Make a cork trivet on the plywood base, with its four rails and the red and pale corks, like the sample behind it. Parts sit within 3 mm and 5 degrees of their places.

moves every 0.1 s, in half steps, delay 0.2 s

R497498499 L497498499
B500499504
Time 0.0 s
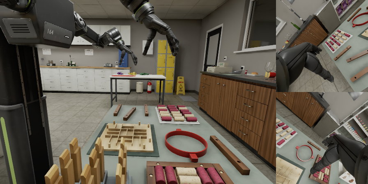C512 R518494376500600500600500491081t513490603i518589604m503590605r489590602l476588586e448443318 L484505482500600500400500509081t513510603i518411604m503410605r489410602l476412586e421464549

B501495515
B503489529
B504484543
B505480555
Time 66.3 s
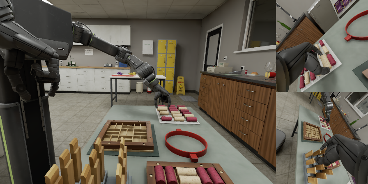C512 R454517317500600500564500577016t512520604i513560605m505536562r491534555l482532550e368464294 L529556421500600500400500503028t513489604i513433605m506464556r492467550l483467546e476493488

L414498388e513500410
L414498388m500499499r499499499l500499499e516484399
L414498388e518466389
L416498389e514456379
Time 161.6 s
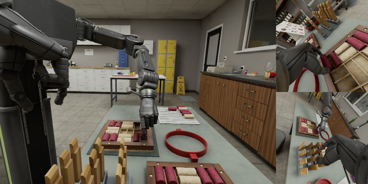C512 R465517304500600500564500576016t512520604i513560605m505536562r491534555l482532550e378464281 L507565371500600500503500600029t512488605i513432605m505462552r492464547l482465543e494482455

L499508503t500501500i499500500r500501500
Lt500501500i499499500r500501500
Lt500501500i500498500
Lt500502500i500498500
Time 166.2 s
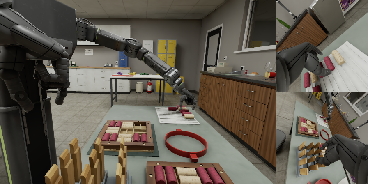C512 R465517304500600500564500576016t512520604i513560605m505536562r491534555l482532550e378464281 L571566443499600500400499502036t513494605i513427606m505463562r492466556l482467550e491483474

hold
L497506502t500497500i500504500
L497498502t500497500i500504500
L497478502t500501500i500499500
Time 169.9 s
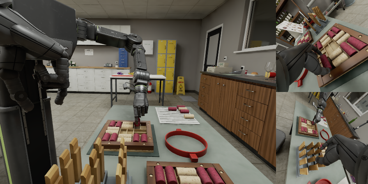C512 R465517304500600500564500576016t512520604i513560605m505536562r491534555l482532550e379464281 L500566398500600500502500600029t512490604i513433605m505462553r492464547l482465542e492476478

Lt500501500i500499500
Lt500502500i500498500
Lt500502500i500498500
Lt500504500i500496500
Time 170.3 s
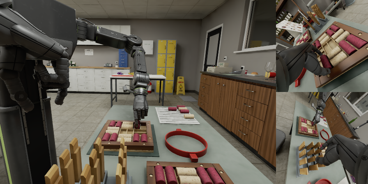C512 R465517304500600500564500576016t512520604i513560605m505536562r491534555l482532550e379464281 L500567398500600500502500600032t512492605i513431606m505462553r492464547l482465542e492477478

Lt500502500i500497500m500501503r500501502l500501502
L498494501m500500505r500503503
L499478503m500500505r500501505l501502505
L503458505500498500500m500500505r500500503l500501503
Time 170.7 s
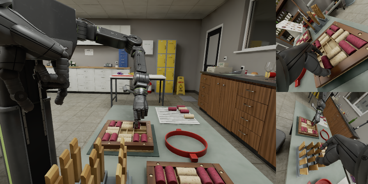C512 R465517304500600500564500576016t512520604i513560605m505536562r491534555l482532550e379464281 L500567398500600500502500600036t512494605i513428606m505463554r492465548l482465543e492477478

L517442522500488500500m500500504r500500502
L534440543500476500500m500501504r500500502l500500501e487458551
L552454567500458500500l500500501e480466562
L562472582500442500500m500500501r500500502l500500501
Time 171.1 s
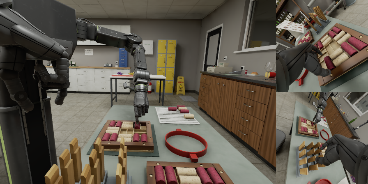C512 R465517304500600500564499576016t512520604i513560605m505536562r491534555l482532550e379464281 L503559401500600500496500600036t512494605i513428606m505463561r492466553l482467547e491472483

L574486594500432500500r500500502l500500501
L581494599500428500500l501500501
L584498604500428500500l501500501
L586498608500428500500l500500501
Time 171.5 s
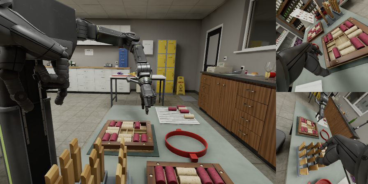C512 R465517304500600500564500576016t512520604i513560605m505536562r491534555l482532550e379464281 L513556413500600500467500595036t512494605i513428606m505463562r492466555l482467548e485471495

L586498608500428500500l500500501
L586498608499428498500
L588500607501428497500
L587500605502428499500e487504514
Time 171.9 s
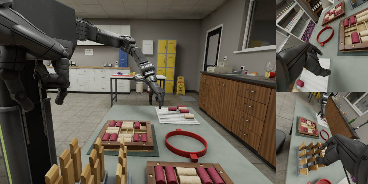C512 R465517304500600500564500576016t512520604i513560605m505536562r491534555l482532550e379464281 L527556430499600500433500574036t512494605i513428606m505463562r492466555l482467549e479474504

L586500603502426499500
L583500602502426499500
L576504595502428499500
L569510585502432499500
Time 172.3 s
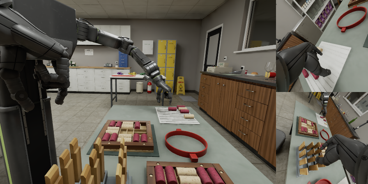C512 R465517304500600500564500576016t512520604i513560605m505536562r491534555l482532550e379464281 L542556447499600500409500541036t512494605i513428606m505463562r492466555l482467550e477475506

L555522568499448498500
L540532551499468498500
L524532530
L511526515
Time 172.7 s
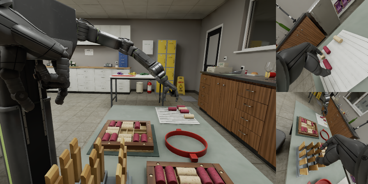C512 R465517304500600500564500576016t512520604i513560605m505536562r491534555l482532550e379464281 L553558460500600499400500506036t512494605i513428606m505463562r492466555l482467550e478478503

L503516505
hold
hold
hold
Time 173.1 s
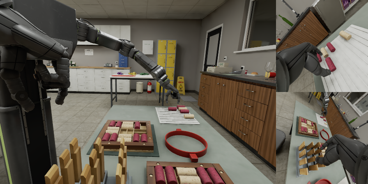C512 R465517304500600500564500576016t512520604i513560605m505536562r491534555l482532550e379464281 L555562463500600499400500503036t512494605i513428606m505463562r492466555l482467550e479480502

hold
L499514498
L499530498
L499540498501498502500
L498540501t501498500i500502500
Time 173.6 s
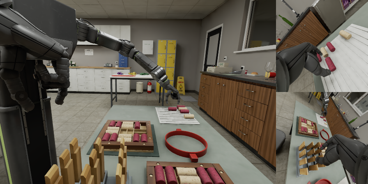C512 R465517304500600500564500576016t512520604i513560605m505536562r491534555l482532550e379464281 L555564463500600499400500503036t512494605i513428606m505463562r492466555l482467550e479481501

L498528501t501496500i500504500
L498518501t500496500
Lt500496500i500504500e503500494
L498498501t500496500i500504500
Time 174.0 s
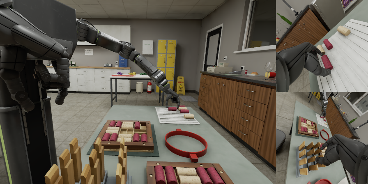C512 R465517304500600500564500576016t512520604i513560605m505536562r491534555l482532550e379464281 L555570463499600500400499502033t513492605i513430606m505463562r492466555l482467550e480484498

L497476499t500498500i500502500
L495454496499502498500t500492499i500507499m500500499r500500499l500500499
L485432481501508497500t501486498i501513498m500500497r500500497l500500498
L470422464500520500500t501485498i502515498l501500498
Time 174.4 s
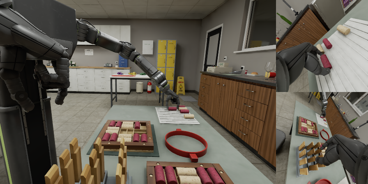C512 R465517304500600500564500576016t512520604i513560605m505536562r491534555l482532550e379464281 L555569463499600500400499502030t513491605i513432606m505463562r492466555l482467550e480482499

L456434442500538500500t501484498i502517498m500500497l501500498
L445454428500556500500m500500497r500500498l501500498e494470517
L435476413500566500500t501484498r500500498e498478508
L427490403500572500500i501516497m500500497r500500498l500500498e505486497
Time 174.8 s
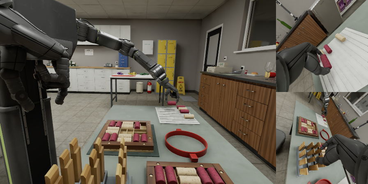C512 R465517304500600500564500576016t512520604i513560605m505536562r491534555l482532550e379464281 L551558456500600500401500515029t513489604i513433606m505463558r492466552l482467547e478477504

L423498396498574501500e510490490
L420500396498574501500m500500498r500500498l500500498e517490481
L419500394498574501500m500500498r500500498e524486473
L419498394498574501500
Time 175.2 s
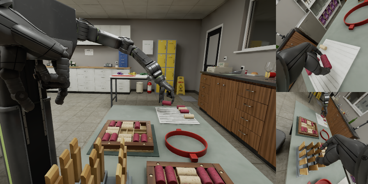C512 R465517304500600500564500576016t512520604i513560605m505536562r491534555l482532550e379464281 L539556441500600501415500552029t513490604i513433605m505463555r492466550l482467545e479474504

L419498394498576501500
L419500394500576500500m500499499r500499499l500499499
L422500395500576500500
L423500396500574500500
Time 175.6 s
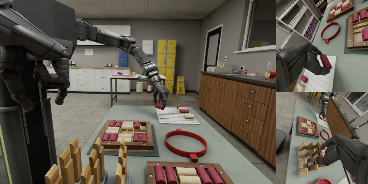C512 R465517304500600500564500576016t512520604i513560605m505536562r491534555l482532550e379464281 L527556424500600500443500582029t513490604i513433605m505463553r492466548l482467544e484472497

L427502403498574501500
L433506414498570501500r499499499l500499500
L444516429498554501500
L455526445498536501500
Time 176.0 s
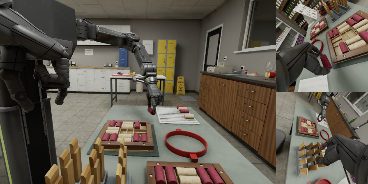C512 R465517304500600500564500576016t512520604i513560605m505536562r491534555l482532550e379464281 L515556407500600501482499598029t513490604i513433605m505462553r492466548l482466543e490472486

L471528466
L483524482
hold
L497506499
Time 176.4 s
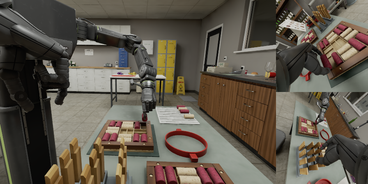C512 R465517304500600500564500576016t512520604i513560605m505536562r491534555l482532550e379464281 L508560398500600500502500600029t513490604i513433605m505462553r491465547l482465543e491476480

hold
hold
hold
L498514501t501484498i501515498r500499500e501506493
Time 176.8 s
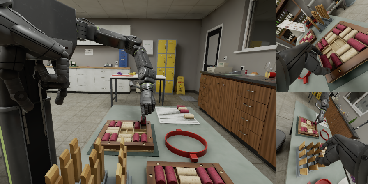C512 R465517304500600500564500576016t512520604i513560605m505536562r491534555l482532550e379464281 L508562398500600500502500600029t513490604i513433605m505462553r491465547l482465543e491477480

L498526501e500512488
L498532501t501485498i501513498
L499528503t500489499i501510499
Lt500496500i500504500
Lt500501500i500499500
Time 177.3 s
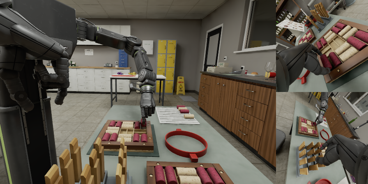C512 R465517304500600500564500576016t512520604i513560605m505536562r491534555l482532550e379464281 L508566398500600500502500600029t513490604i512433605m505462553r491464547l482465543e491479478

L497502502t500501500i500499500
Lt500502500i500499500
Lt500502500i500498500
Lt500504500i500496500
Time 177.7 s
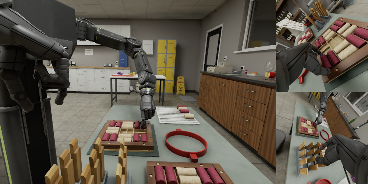C512 R465517304500600500564500576016t512520604i513560605m505536562r491534555l482532550e379464281 L508567398500600500502500600033t513492605i512431606m505462553r491464547l482465543e491480478

Lt500503500m500501502r500501501l500500501
L498494501t500501500m500501505r500502503l500502502
L499476503r500503504l501502505
L505458504500496500500m500500505r500501505l500501503
